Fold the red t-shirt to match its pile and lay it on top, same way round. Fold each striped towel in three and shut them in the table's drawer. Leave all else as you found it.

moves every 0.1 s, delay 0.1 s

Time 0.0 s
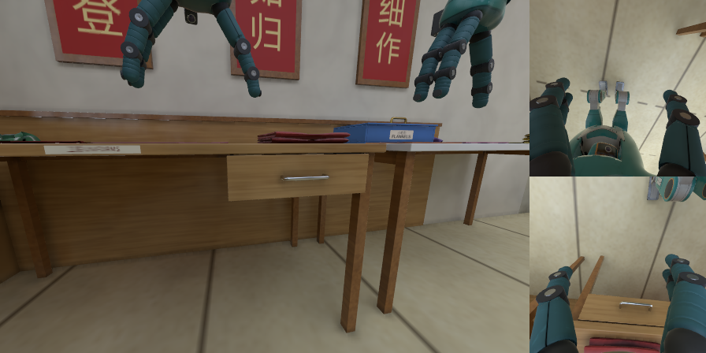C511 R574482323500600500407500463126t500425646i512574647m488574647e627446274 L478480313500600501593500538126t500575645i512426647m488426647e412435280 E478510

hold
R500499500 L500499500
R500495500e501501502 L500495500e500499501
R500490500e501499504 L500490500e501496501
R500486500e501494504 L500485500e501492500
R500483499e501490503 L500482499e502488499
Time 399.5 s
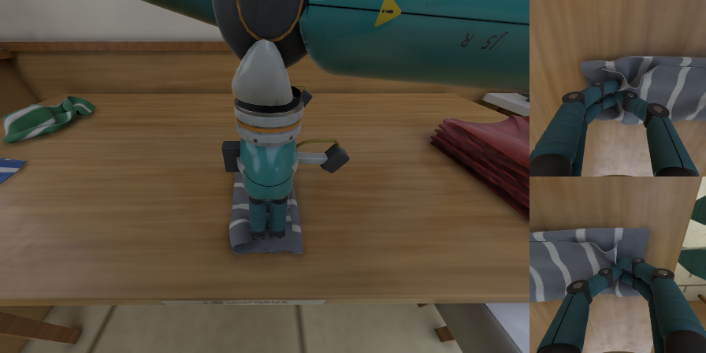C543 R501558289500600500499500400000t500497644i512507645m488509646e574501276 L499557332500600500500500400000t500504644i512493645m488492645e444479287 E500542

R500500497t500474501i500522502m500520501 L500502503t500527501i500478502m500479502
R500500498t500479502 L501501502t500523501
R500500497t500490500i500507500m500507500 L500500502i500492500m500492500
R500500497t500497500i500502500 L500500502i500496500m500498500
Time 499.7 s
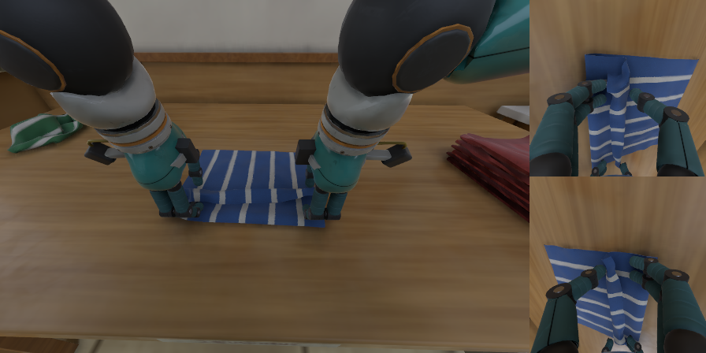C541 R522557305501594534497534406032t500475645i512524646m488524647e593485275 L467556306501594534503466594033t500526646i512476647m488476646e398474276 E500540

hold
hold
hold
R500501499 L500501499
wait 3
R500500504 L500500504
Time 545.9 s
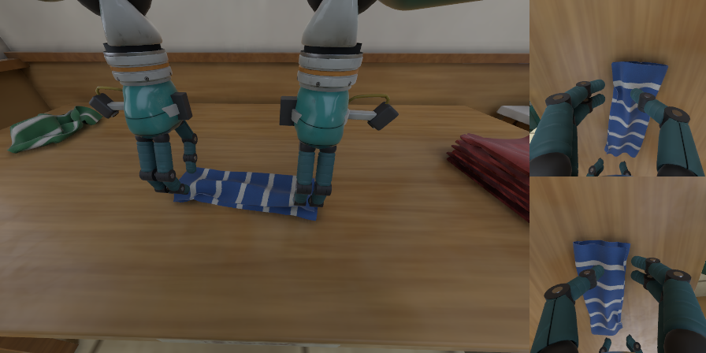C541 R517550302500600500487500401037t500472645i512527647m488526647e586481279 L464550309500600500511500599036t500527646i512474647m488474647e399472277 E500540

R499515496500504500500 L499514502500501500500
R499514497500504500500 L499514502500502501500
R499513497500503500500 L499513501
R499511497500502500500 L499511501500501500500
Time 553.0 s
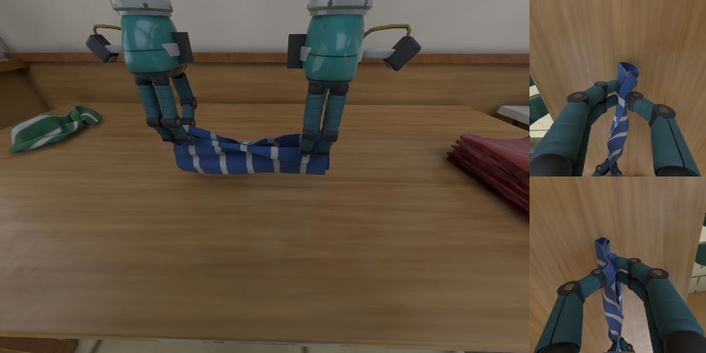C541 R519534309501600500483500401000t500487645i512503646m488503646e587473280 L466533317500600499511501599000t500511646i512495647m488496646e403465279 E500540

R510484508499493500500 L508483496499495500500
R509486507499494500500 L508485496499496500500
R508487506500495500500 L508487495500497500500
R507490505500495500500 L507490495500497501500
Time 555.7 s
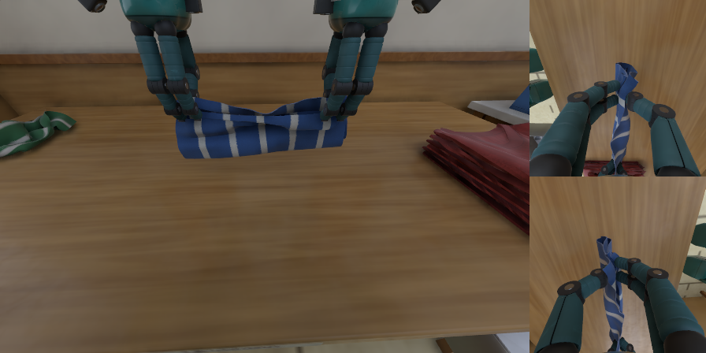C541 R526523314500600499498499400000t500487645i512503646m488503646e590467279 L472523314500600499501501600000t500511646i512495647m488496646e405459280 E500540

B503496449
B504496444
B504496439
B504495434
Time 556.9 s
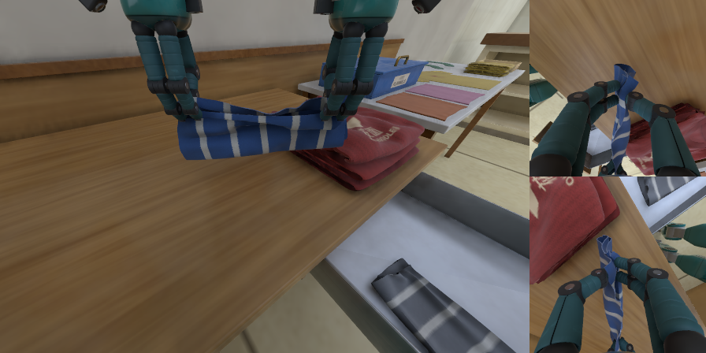C541 R526523314500600500499500400000t500488645i512503646m488503646e591467279 L472522314500600499501501600000t500511646i512495647m488496646e406459280 E500540

B505493416
B505494415
B506494415
B506494418
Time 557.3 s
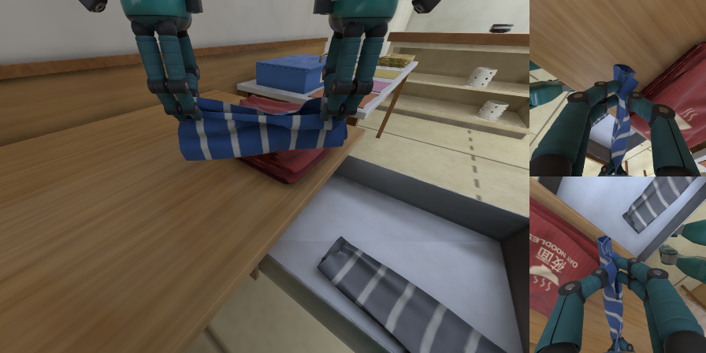C541 R526523314500600500498500400000t500489645i512503646m488503646e590467279 L472522314500600499501501600000t500510645i512496647m488496646e405459280 E500540

B505494419
B505494422
B505495425
B505495429
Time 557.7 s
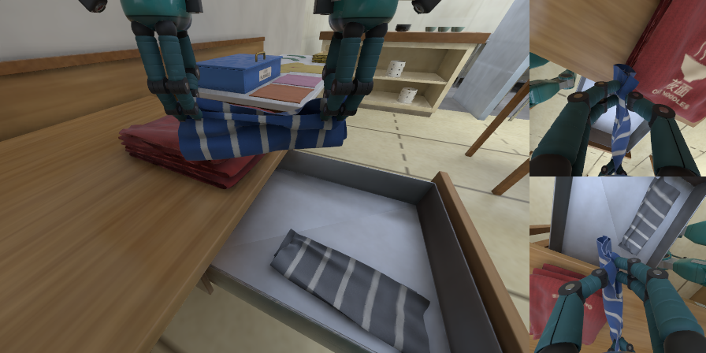C541 R526523314500600500499500400000t500489645i512503646m488503646e590467279 L472523314500600499501501600000t500510646i512496647m488496646e405459280 E500540

B504495433
B504495437
B504496442
B504496447
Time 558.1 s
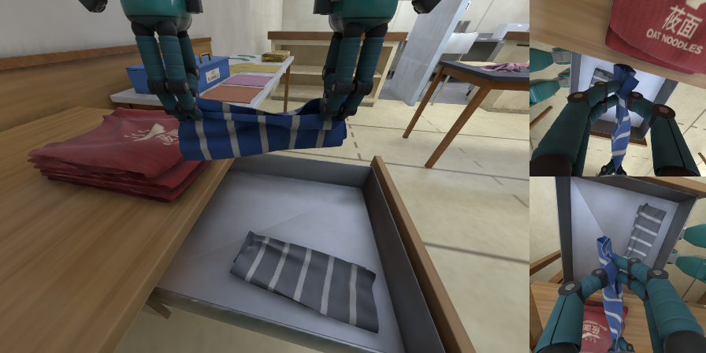C541 R526523314500600500499500400000t500489645i512503646m488503646e590467279 L472523314500600499501501600000t500510645i512496647m488496646e406459280 E500540

B503497453
B503497459
B502498465
B502498471
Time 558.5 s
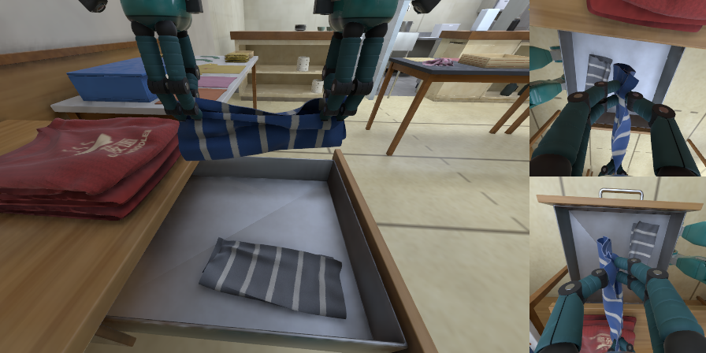C541 R526523314500600499499499400000t500489645i512503646m488503646e590467279 L472523314500600499501501600000t500510645i512496647m488496646e406459280 E500540

B502498478
B501499485
B500500492
hold
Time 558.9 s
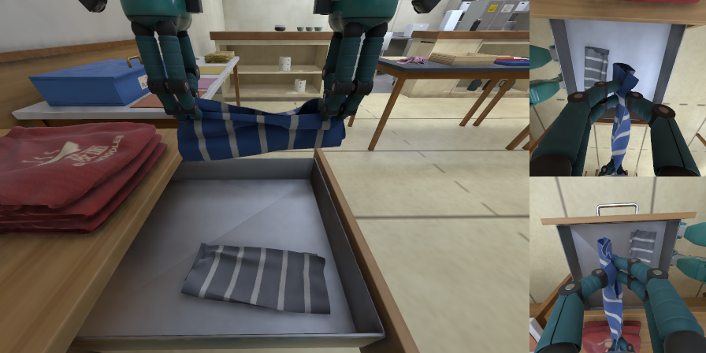C541 R526523314500600499499499400000t500489645i512503646m488503646e590467279 L472523314500600499501501600000t500510645i512496647m488496646e405459280 E500540

hold
hold
hold
hold
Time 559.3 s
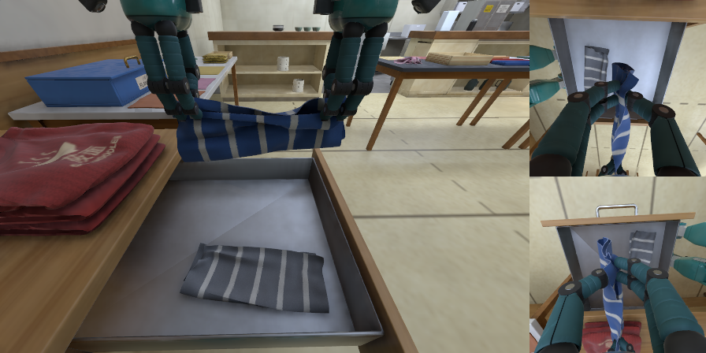C541 R526523314500600499499499400000t500489645i512503646m488503646e590467279 L472523314500600499501501600000t500510645i512496647m488496646e406459280 E500540

hold
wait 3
E500502
E500515
E500536
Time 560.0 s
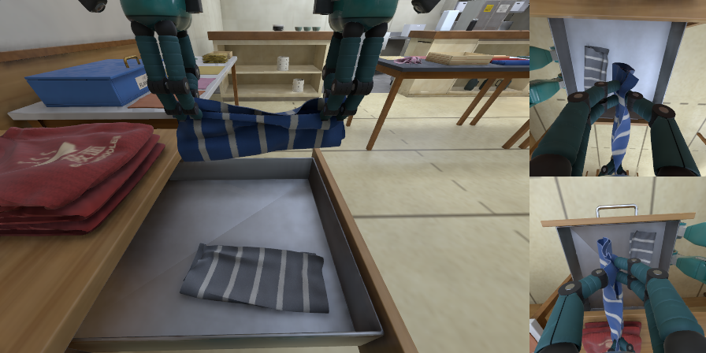C541 R526523314500600499499499400000t500489645i512503646m488503646e590467279 L472522314500600499501501600000t500510645i512496647m488496646e405459280 E500540

E500550
E500544
hold
hold
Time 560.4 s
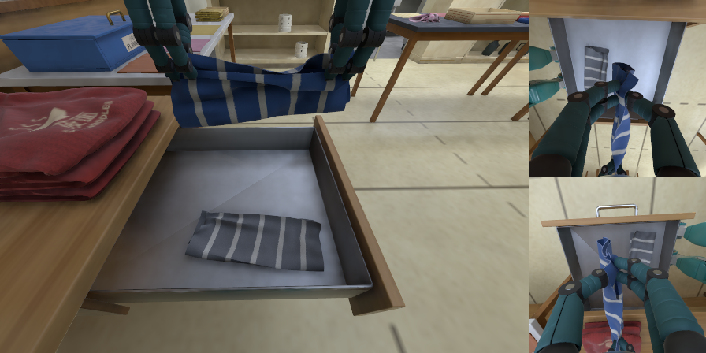C550 R526520316500600499499499400000t500489645i512503646m488503646e590463281 L472519316500600499501501600000t500510645i512496647m488496646e406456282 E500550

hold
hold
hold
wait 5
R499501506502500499500 L499501505502500500500
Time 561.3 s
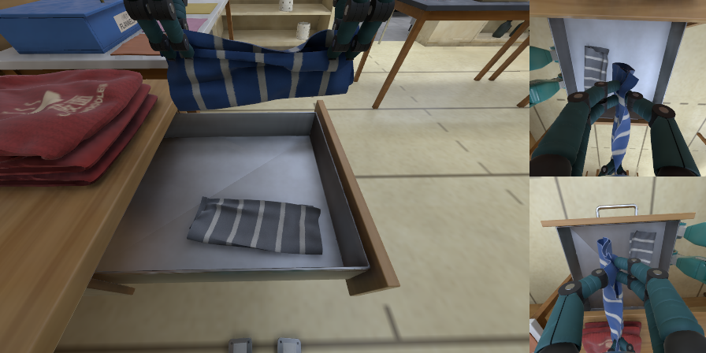C553 R526519317500600499499499400000t500489645i512503646m488503646e590462282 L472518317500600499501501600000t500510645i512496647m488496646e406455283 E500552

R497505512503500498500 L497505511503500500500
R495510516504500497500 L496511515504500500500
R495514518504500497500 L496515517504500500500
R495516520505500497500 L496516518504499500500
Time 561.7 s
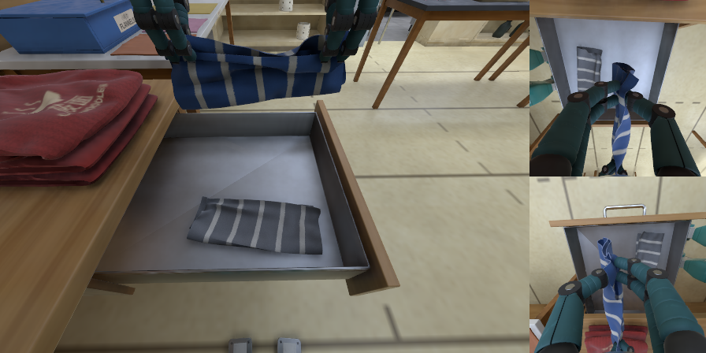C553 R524522322504600504499504400000t500489645i512503646m488503646e587463283 L471521321500600504501496600000t500510645i512496647m488496646e406456283 E500552

R494517521505500497500 L496516519505499500500
R494519522506500496500 L495519520506499500500
R494520523506500496500 L496521521506500500500
R495522523506500496500 L496522522506500500500
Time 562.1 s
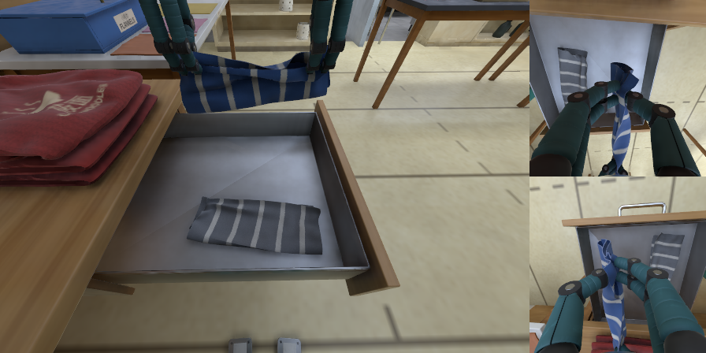C553 R523530331509599511499511401000t500489645i512503646m488503646e580466285 L469529330500599511500489599000t500510645i512496647m488496646e407460283 E500552

R496523524507500495500 L497523522507499500500
R496524524507500495500 L497524522507499500500
R497525524507500496500 L498525523507500500500
R498527524507500498500 L499526524506500500500
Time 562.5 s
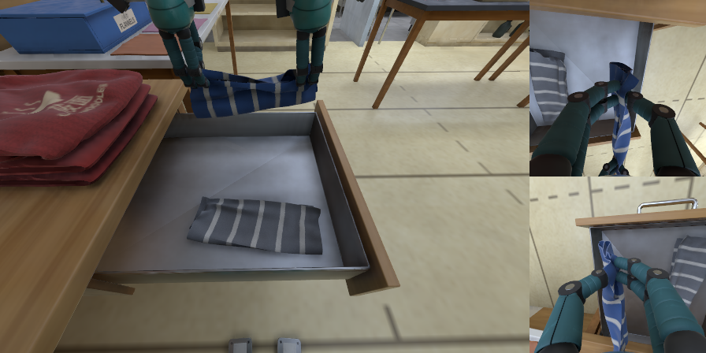C553 R521540342516597519500520402000t500489645i512503646m488503646e571470287 L467539340500598520499480598000t500510645i512496647m488496646e409466284 E500552

R498528526506500500500 L500528525506500500500
R499529526506500501500 L500530525505500500500
R499529525506500501500 L500530525506500500500
R498529522506500500500 L500529522506500500500
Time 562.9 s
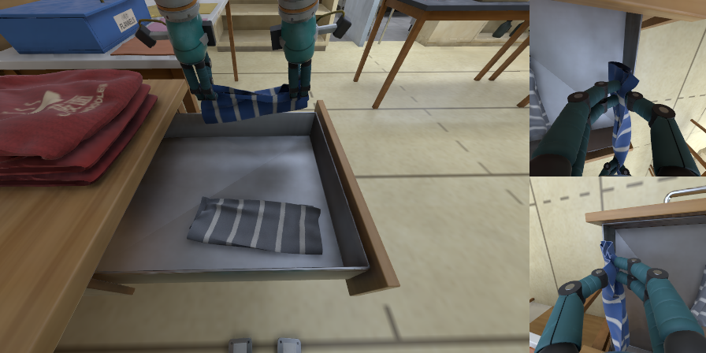C553 R521552353517595527501528404000t500489645i512503646m488503646e563477287 L467551351500596527499473596000t500510645i512496647m488496646e415473285 E500552

R498529518506500500500 L500528518506500500500
R499528513505500501500 L499528512505500500500
R499527508503500501500 L500527508
R499525506 L500527505
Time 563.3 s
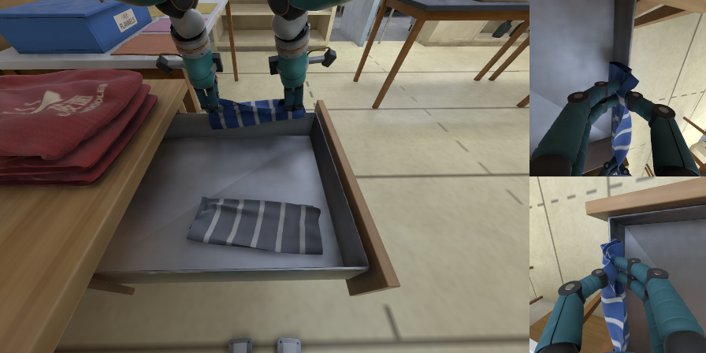C553 R521564360517593534500534406000t500489645i512503646m488503646e555484285 L467563358500594534499466594000t500510645i512496647m488496646e421482285 E500552

R498525504 L500524504
R499522503 L500522502
R499520501499500500500 L501519500499500500500
R500523496 L500519496498499500500
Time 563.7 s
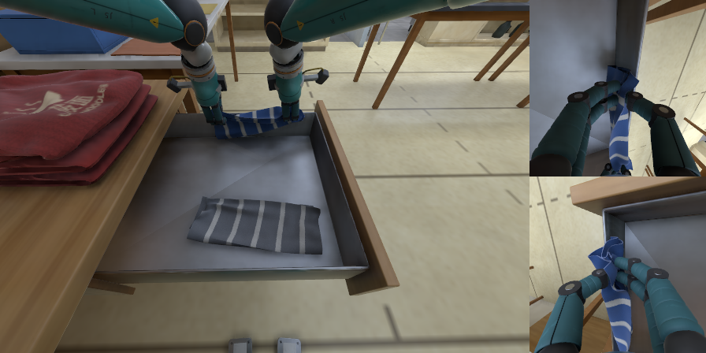C553 R521572362517592535501535406000t500490643i512504646m488503646e546490283 L467573360500594534500466594000t500510645i512496647m488496646e427488284 E500552

R501525493496500500500t500522488 L500517495497499500500
R501512494497500500500 L500511493498500500500
R500509491497500500500 L500510490497500500500
R501512488496500500500 L500512488496500500500
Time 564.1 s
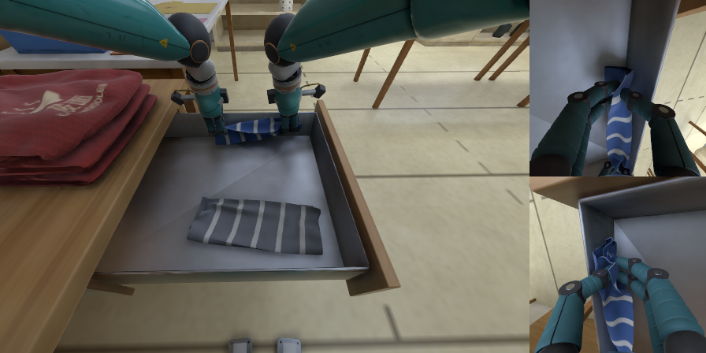C553 R521581358517594530501531405000t500491643i512504647m488504646e540494279 L467580356499595531499469595000t500510645i512496647m488496646e429492283 E500552

R499511488496500500500 L501511489496500499500
R501509489495500500500 L500509489496500500500
R500508489495500500500 L500508489495500500500
R500506491496500500500 L501507490496500500500
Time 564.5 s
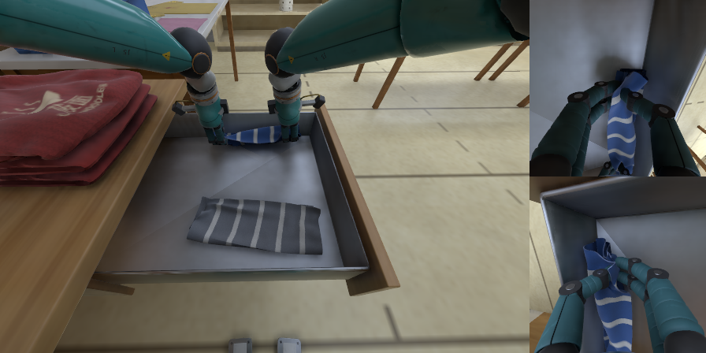C553 R521585353517596524501524403000t500491643i512504647m488504646e538496278 L467584351499597525499475597000t500510645i512496647m488496646e429494282 E500552

R500506492497500500500 L500506492497500500500
R500504494497500500500 L500504494497500500500
R500503496497500500500e482500493 L500503496497500500500
R500502496 L501503497
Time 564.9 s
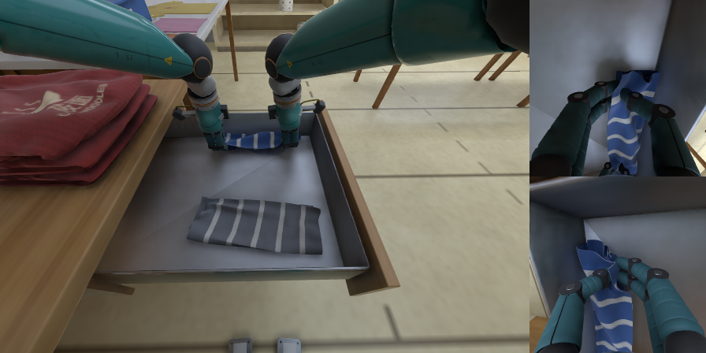C553 R521588350517597519501520402000t500491643i512504647m488503646e536497277 L467587348500598520499480598000t500510645i512496647m488496646e430496281 E500552

R501502495498500499500 L500502497498500500500
L500500498498500500500
R500502499 L500502498498500500500
hold
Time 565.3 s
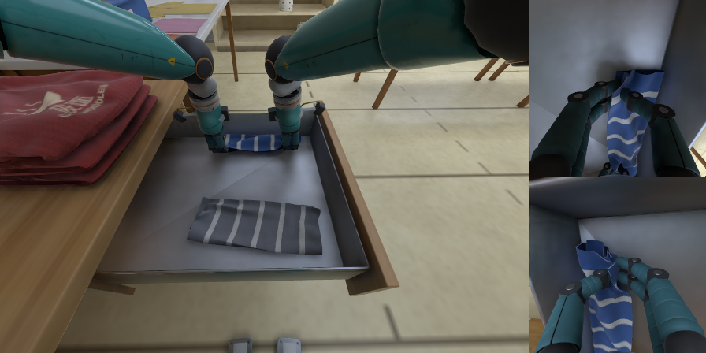C553 R521589348517597517501518402000t500491643i512504647m488503646e532497275 L467588347500599517499483599000t500510645i512496647m488496646e431496281 E500552

hold
hold
R500500499
hold
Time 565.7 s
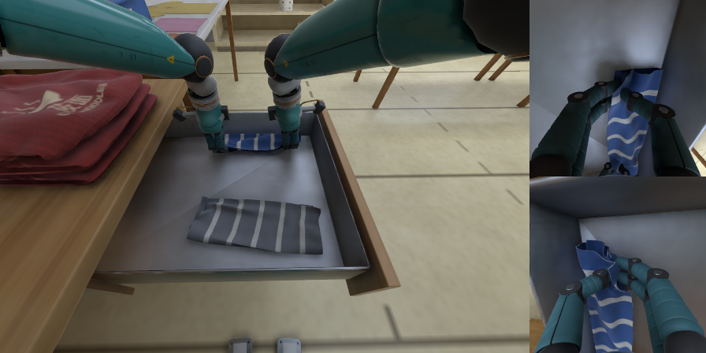C553 R521588349518597517501517402000t500491643i512504647m488503646e532497275 L468587347500599516499484599000t500510645i512496647m488496646e431496282 E500552

hold
L500501499
L499501498
L499501498
hold
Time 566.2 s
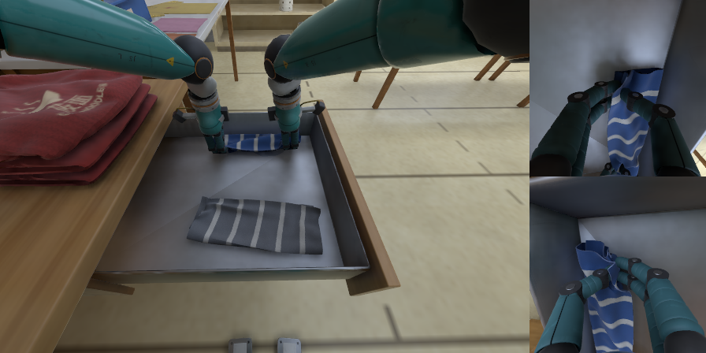C553 R521588348518597517501517402000t500491643i512504647m488503646e532497275 L467587346500599516499484599000t500510645i512496647m488496646e430496281 E500552

hold
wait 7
R500501498e512501503 L500501498
R500502496 L500502497499500500500
R501504494499500500500 L500503495
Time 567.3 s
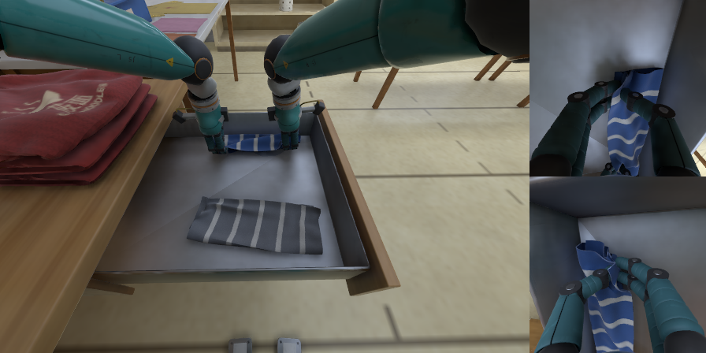C553 R521588348518597517501517402000t500491643i512504647m488503646e534498276 L467588346500599516499484599000t500510645i512496647m488496646e430496281 E500552

R501505493 L501504494498500500500
R500504493499500501500 L500504495
R501503495 L500503496499501500500
R500502497499499500500 L500502497499501500500
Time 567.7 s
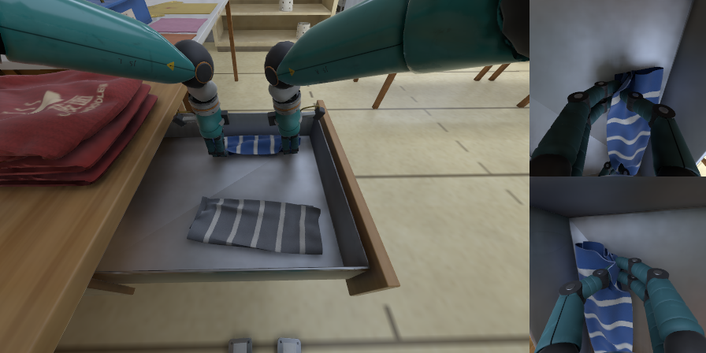C553 R521590346517597517501517401000t500491643i512504647m488503646e541499277 L468589344500599515499485599000t500510645i512496647m488496646e430497281 E500552

hold
hold
hold
hold
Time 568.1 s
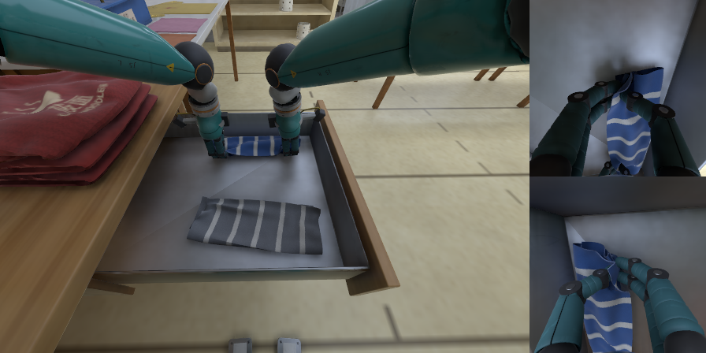C553 R521591345517597516502516401000t500491643i512504647m488503646e542499277 L468589343500599514500486599000t500510645i512496647m488496646e430497281 E500552

hold
R500500499 L499501500
hold
hold
hold
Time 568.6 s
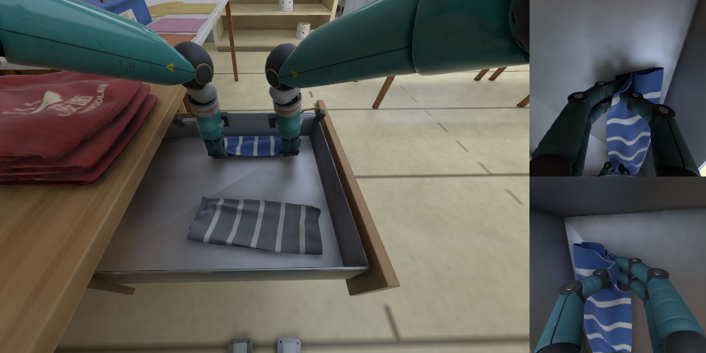C553 R521591345517597516502516401000t500491643i512504647m488503646e543499278 L468589343500599514500486599000t500510645i512496647m488496646e430497281 E500552

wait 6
R500501500 L500500500
hold
R500501500
hold
hold
hold
Rt500521489i500480489m500481490 Lt500475485i500521488m500518490
R500501499t500509495i500493494m500494495 L500501499t500487492i500508494m500506495
R500501497t500491501i500512499m500513499 L500501497t500507499i500488499m500487500
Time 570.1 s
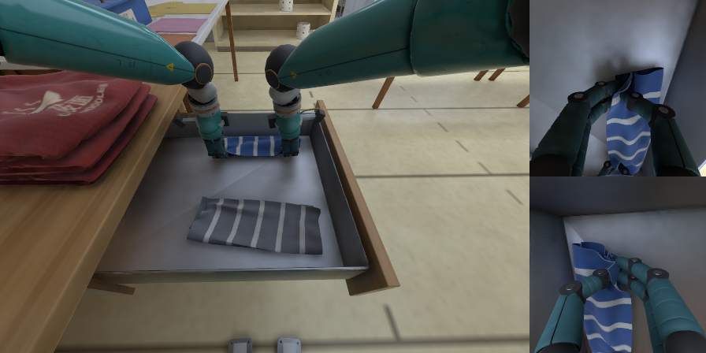C553 R521591345517597516502516401000t500491643i512504647m488503646e542499277 L468589343500599514500486599000t500510645i512496647m488496646e430497281 E500552

R501501497t500480502i500522500m500524500 L499501497t500518500i500481499m500479500
R501501497t500477503i500523501m500525501 L500501497t500521501i500476500m500476501
R501500497t500484502i500516501m500517501 L500500498i500482501m500483501
R500501496t500494501i500507500m500511501 L500500497t500506500i500491500m500492500
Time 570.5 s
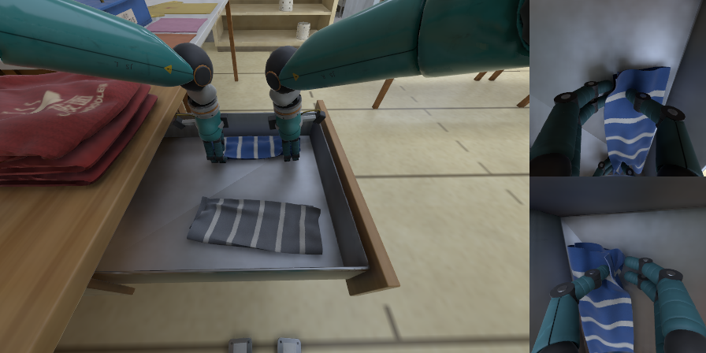C553 R521591344517597516502516401027t500476645i512521647m488520646e545499278 L467590342500599514500486599026t500523645i512481646m488479646e428497281 E500552

R500502496m500508501 L500500497t500501500m500498500
R500503497t500501500 L500501497
R500502497m500507502 L500501498
R500502496m500508502 L500501498
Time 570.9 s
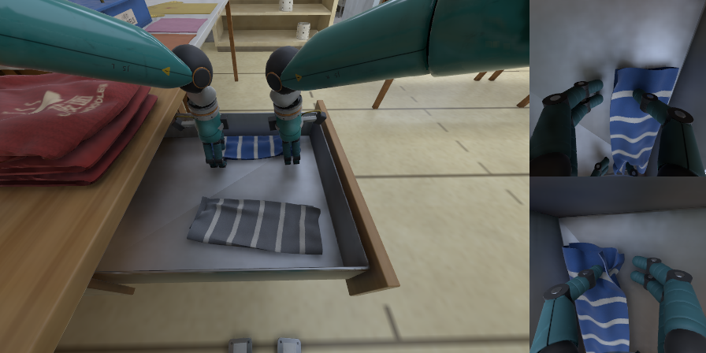C553 R521591343517597516502516401040t500470646i512528647m488526645e547499278 L467590341500599514500486599041t500530645i512472646m488471646e427497280 E500552

R500502496m500508502 L500501498
R500503496m500508502 L500501497
R500503496 L500501497i500500501m500500501
R501502495m500509502 L500501497
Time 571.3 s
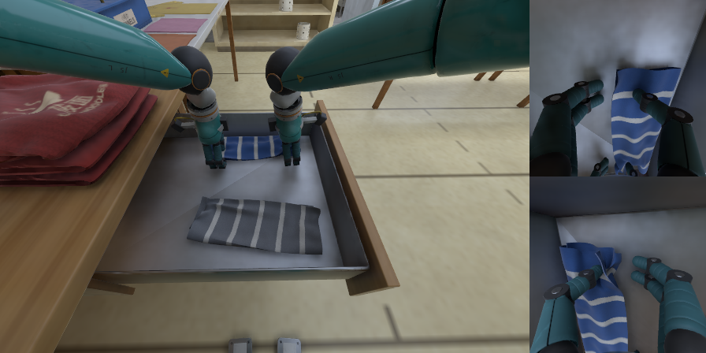C553 R521591342517597516502516401040t500471646i512528647m488526646e549499278 L467590340500599514500486599040t500530645i512472646m488473646e426497280 E500552

R501502495 L500501497i500499501m500499501
Lm500498501
R500503498m500508502 L500501499i500497501m500497501
hold
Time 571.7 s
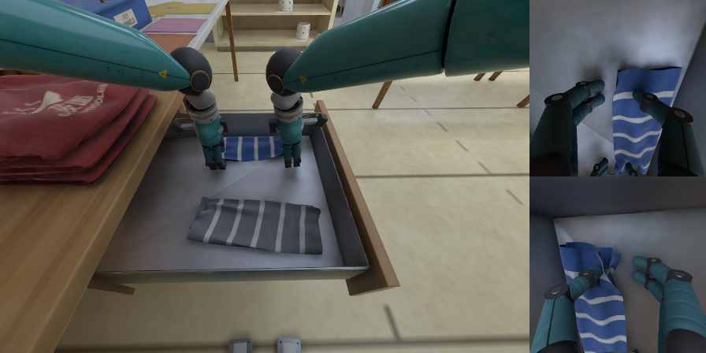C553 R521591340517597516501516401040t500471646i512528647m488528646e551499279 L468590339500599514500486599039t500530645i512474646m488474647e425497280 E500552

Li500496501m500496501
hold
L500497501t500495500i500505500m500505500
Rm500509502 L500488501t500489500i500511500m500511500
L500481500t500489501i500512500
L500480500t500491501i500505500m500506500
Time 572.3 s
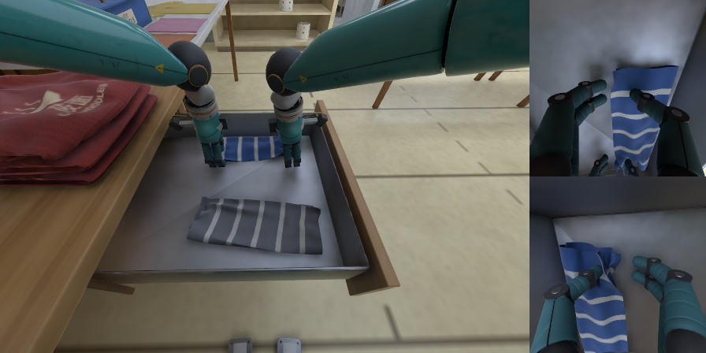C553 R521590340517597516501516401040t500471646i512528647m488528646e551499279 L467587339500599514500486599027t500523645i512479647m488479647e424496281 E500552

L500485500500500499500t500495500i500504500m500504500
L502491502501500498500t500496498i500504499m500504499
L504497503502500496500t500499500i500502500m500502500
L510500506502501494500
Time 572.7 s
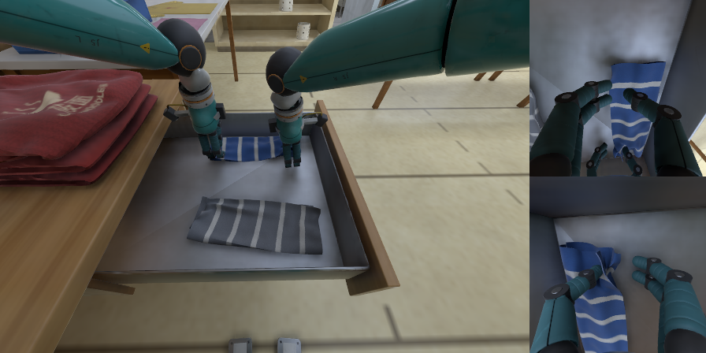C553 R521590340517597516501516401040t500471646i512528647m488528646e551499279 L468581339502599515499485599014t500516645i512485646m488485646e420492281 E500552

Rm500509503 L514501509502501494500
L519501512503501494500
L521501514503501494500
L522501515503501494500
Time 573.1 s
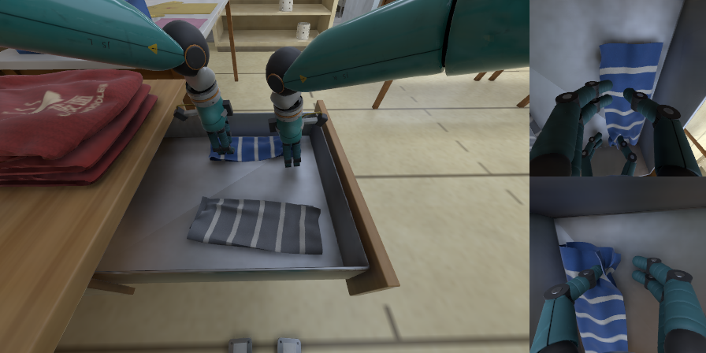C553 R521590340517597516502516401040t500471646i512528647m488528647e551499279 L475582343511598518499482598014t500516646i512485647m488485647e423494281 E500552

L523501515503501494500
Rm500509501 L521501513503501493500
L517502511503501494500
L512502509503501494500
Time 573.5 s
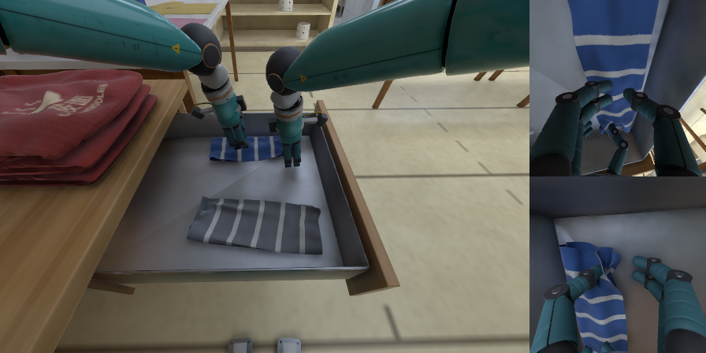C553 R521590340517597516501516401040t500471646i512528647m488528647e551499279 L484582349521595522499478598014t500516646i512485647m488485647e431496281 E500552

L508503507502500495500
L504505504501500498500
Rm500508501 L504507502
L503509502
